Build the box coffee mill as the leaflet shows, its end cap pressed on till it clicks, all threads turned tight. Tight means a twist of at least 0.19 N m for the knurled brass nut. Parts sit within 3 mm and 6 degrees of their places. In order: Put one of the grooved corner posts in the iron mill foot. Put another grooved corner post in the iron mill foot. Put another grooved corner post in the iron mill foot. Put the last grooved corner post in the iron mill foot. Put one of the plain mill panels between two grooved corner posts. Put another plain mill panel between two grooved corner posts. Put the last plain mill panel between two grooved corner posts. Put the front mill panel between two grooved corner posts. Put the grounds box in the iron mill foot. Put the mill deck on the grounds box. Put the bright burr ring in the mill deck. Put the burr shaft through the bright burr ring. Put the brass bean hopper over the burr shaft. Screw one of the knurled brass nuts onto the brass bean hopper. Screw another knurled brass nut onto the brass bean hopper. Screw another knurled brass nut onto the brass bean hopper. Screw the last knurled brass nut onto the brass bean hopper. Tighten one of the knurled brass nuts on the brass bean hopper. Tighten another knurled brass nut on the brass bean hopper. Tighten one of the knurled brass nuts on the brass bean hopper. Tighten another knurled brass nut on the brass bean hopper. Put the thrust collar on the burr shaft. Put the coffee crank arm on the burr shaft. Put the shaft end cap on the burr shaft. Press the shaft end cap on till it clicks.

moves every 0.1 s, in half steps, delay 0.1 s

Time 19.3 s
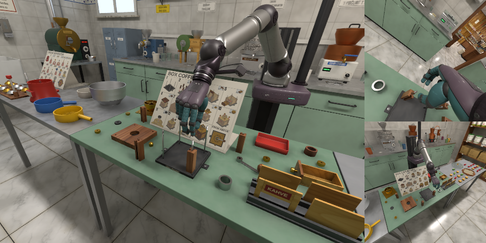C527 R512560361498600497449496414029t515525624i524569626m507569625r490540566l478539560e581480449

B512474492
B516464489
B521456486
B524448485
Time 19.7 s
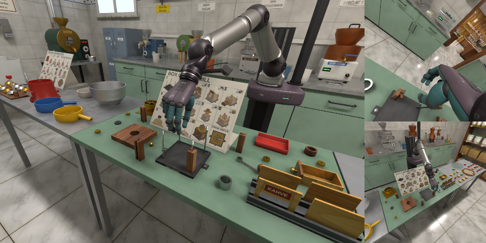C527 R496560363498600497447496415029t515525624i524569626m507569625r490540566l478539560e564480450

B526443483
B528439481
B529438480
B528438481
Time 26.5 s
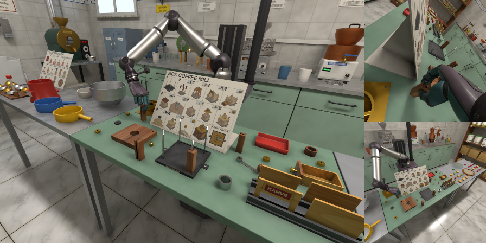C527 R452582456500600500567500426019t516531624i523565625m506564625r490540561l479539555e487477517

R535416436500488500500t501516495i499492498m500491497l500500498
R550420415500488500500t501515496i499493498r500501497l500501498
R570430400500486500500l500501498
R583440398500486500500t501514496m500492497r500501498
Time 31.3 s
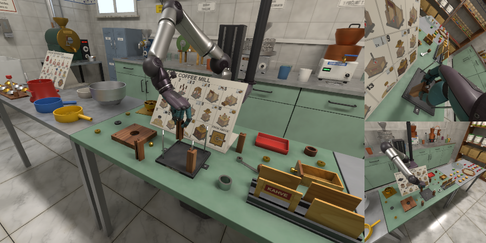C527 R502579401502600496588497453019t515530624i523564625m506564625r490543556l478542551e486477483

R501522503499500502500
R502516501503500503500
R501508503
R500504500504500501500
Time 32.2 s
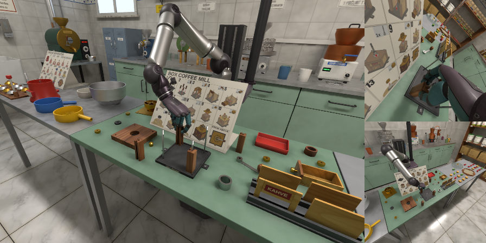C527 R502583401501600498588498453020t515529624i524565625m507564626r490543556l478542551e485478481

Rt500498500i500502500m500502500
Rt500496500i500504500m500504500
hold
hold
Ri500500501m500502500r500499502l500499501
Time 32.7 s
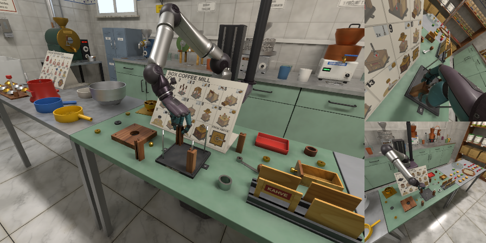C527 R502584401501600498588498453028t515526624i524569625m507568626r490543556l478542551e485478481

Rr500498506l501498505
Rt500499500r500498504l500499504
Rr500499507l500499503
Ri500501499r500499505l501498503
Rr500499505l501498503
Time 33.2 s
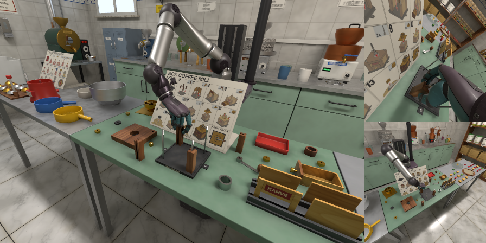C527 R502584401501600498588498453029t515525624i524568626m507569626r490541562l478540555e485478481

Rr500500502
Rr500500501l500500502
R502486501t500495500i500504500m500504500
R502466501
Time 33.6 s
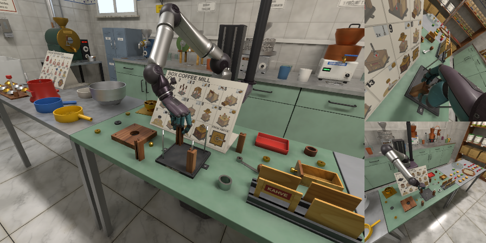C527 R502583401501600498588498453031t515524624i524570625m507570626r490540566l478538559e485478481

R500434500t500496500l500501501
R498406499
R477398486500502500500
R446414466502506501500
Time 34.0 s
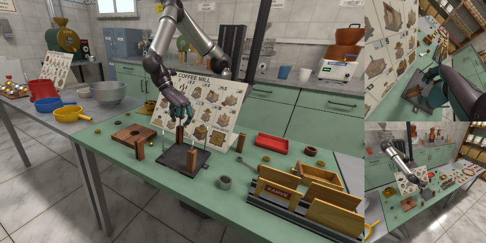C527 R501569400500600498588499452038t515520624i524573625m507573626r490540566l478539559e490471484

R415446445502510501500l501500500
R396474431502510501500
R391496427502510501500
R389512427502510501500
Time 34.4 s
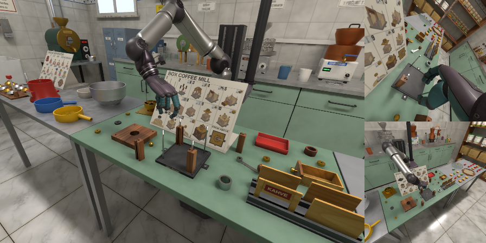C527 R484563390500600499585499447038t515520624i524573625m507573626r490540566l479539559e487476477

R398530432502510501500
R410548440500510500500
R434560456499510502500
R462562475
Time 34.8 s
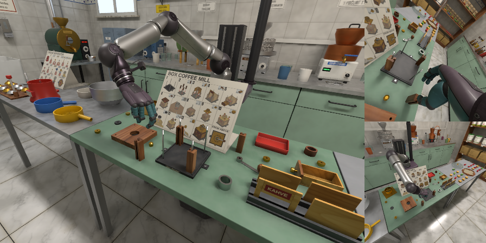C527 R468570379501600500582499442038t515520624i524573625m507573626r490540566l479539559e482490466

R486548491
hold
hold
R501502503500500500500
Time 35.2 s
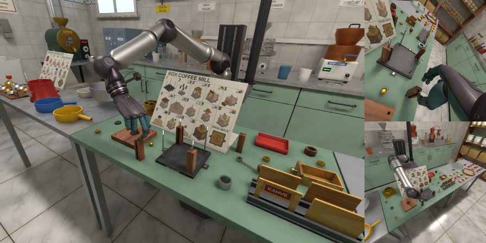C527 R466576377500600500581500441038t515520624i524573625m507573626r490540566l479539559e481494464

hold
hold
R502498501
hold
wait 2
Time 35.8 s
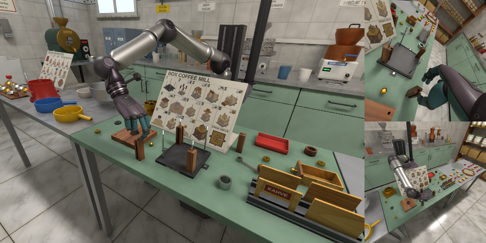C527 R466576377500600500581500441038t515520624i524573625m507573626r490540566l479539559e481495463

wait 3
R501518503
R501540503
R501556503
R502552501
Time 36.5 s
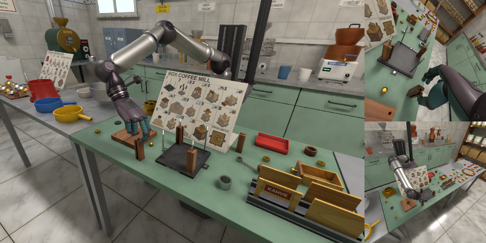C527 R466582377500600500581500441038t515520624i524573625m507573626r490540566l479539559e480497463

R502534501
hold
R501504503
hold
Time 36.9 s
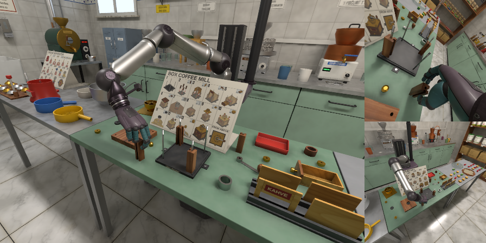C527 R466586377500600500581500441038t515520624i524573625m507573626r490540566l479539559e479500462

hold
Rt500506500i500495500m500493499
Rt500503499i500499500m500498499
Rt501516497i499494499m499492498r500500498l500500499
Rt500504500i500496500m500496500r500500501l500500501
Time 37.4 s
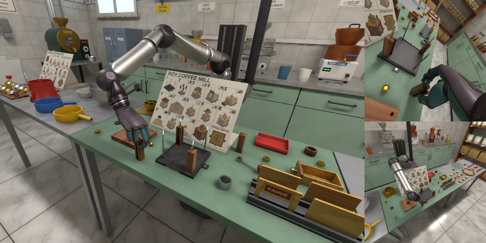C527 R466586378500600500581500441029t515526623i523570625m506569625r490540566l479539559e479500462

Rt500501501i500497501r500500501l500500501
Rt499493502i501498501m500502501r500500501l500500501
Ri500496500
Rt501508498i500495499m500496499r500500499l500500499
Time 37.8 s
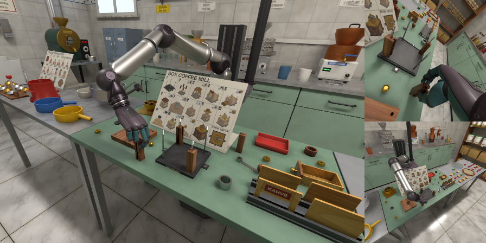C527 R466586377500600500581500441027t515525625i524566626m506568625r490540566l479539560e479500462

Rt502525493i498489497m500487496r500500497l501500497
Rt500506500i500498500m500495500r501500500l501500500
Rt501508498i499494498m500498499r500500499l501500500
Rt502520493i499487496m499492496r500501498l500501498
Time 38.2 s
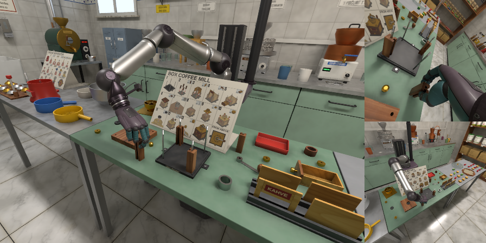C527 R466586377500600500581500441020t515529625i523564625m506564625r491540565l479539559e479500462

R502496501t503527489i498485494m499489494r500500497l500500497
R504476501t502523491i498487496m499491496r500500497
R505450504t502522493m500490497r500500497l501500498
R519428514t502521493m500491497l501501498
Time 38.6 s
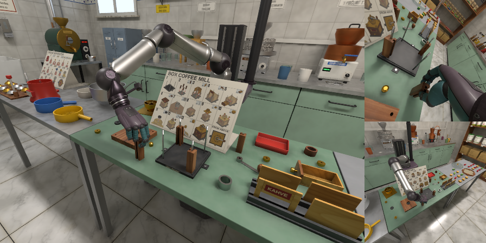C527 R466583377500600500581500441018t515531624i523563625m506564624r490540562l479539556e479498463

R538416525t502520494r500500497l501501498
R568414536500498500500t502518494i499490497m499492497l500500498
R594416542500496500500t502516495i499491497m499494497r500501497l500500498
R616424539500494500500t502514496i499492498m499495498l500500498
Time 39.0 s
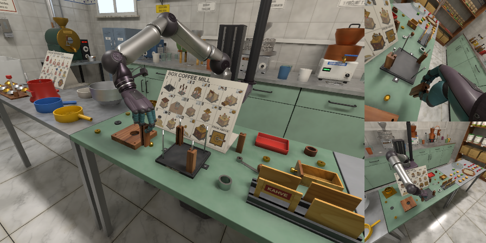C527 R475569382500600500581500442018t515530624i524563625m506563625r490540559l479540553e484484470

R628432533501494498500t501513496m500495498l500501498
R634438520501492498500r499501498
R635442510501492498500
R635442503500492500500r499501499l500501499
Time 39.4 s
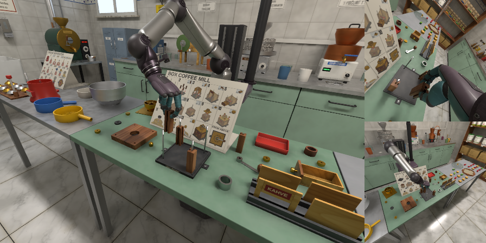C527 R498557386500600500584500446019t515530624i523563626m506564625r490542556l479541551e493470476

R635440499500494500500
R630440500500494500500
R621448501501494498500
R587482503501494498500
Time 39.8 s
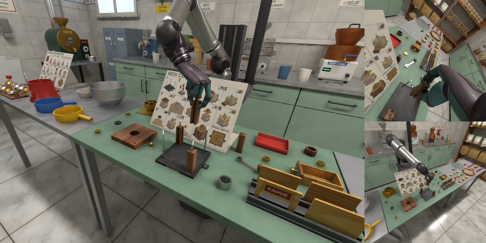C527 R521547386500600500586500449019t515530624i523563626m506564625r490542556l478542551e504460477

R551514504
R520526502
Rt502512497r500501500
R501504503
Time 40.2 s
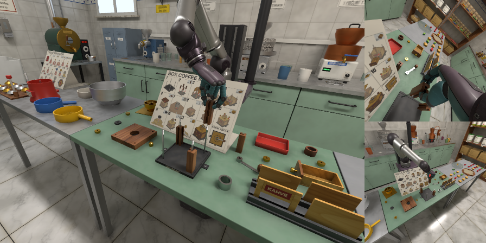C527 R528550386500600500587500450019t515530624i523563626m506564625r490542556l478542551e505460476

hold
hold
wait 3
R499504504501502498500m500496499
R497508503502504494500
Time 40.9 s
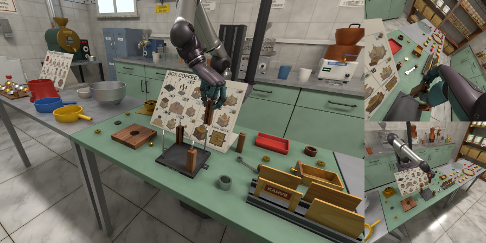C527 R528550386501600500587499450019t515529624i523562625m506563625r490543556l478542551e504460476

R497512503502506494500
R497512503t501512497
R499512502
R499512502
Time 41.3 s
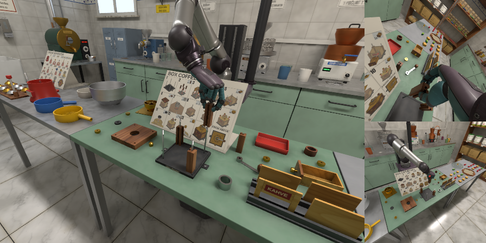C527 R527552386503600501585498448019t515529624i523562625m507564625r490543556l478542551e503462476

hold
hold
hold
hold
R501522503t502511497i499493497
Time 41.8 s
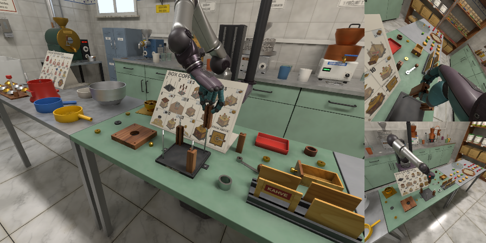C527 R527554386503600501585498448019t515529624i523562625m507564625r490543556l478542551e502462475

R501546503
R501574503
R499586502t502513497i499492498
R499588502497502501500t502515496m499495498
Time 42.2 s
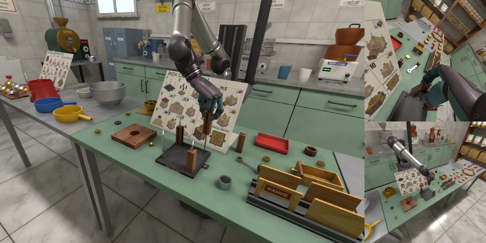C527 R527564386503600501585498448019t515529624i523562625m507563625r490543556l478542551e498467472

R501584503i499491498
R501570503497502503500i499491497
R501556503498500506500t501513496
R499542502498500508500
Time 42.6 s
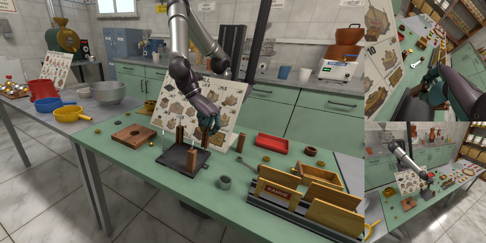C527 R527578386502600500585498447019t515530624i524562625m506563625r490543556l478542551e494473468

R499532502t501512497i499492498
R499524502500500500500
R499516502502500494500t501513496
R499510502
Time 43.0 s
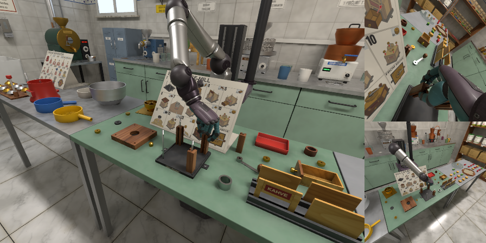C527 R527583386501600500585499447019t515529624i524562625m506563625r490543556l478542551e492476466

hold
Rt501511497m500496498
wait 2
Rt501506499i499496499m500498500
Rt500501500i500499500m500500501
Rt500498500i500502500m500502500
Rt500496500i500504500m500504500
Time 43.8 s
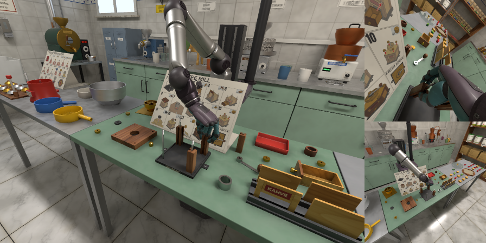C527 R527583386502600500585498447021t515528624i524563626m506565625r490543556l478542551e491477466

Ri500504500
hold
Ri500503500r500500503l500499501
Rr500500504l500498505
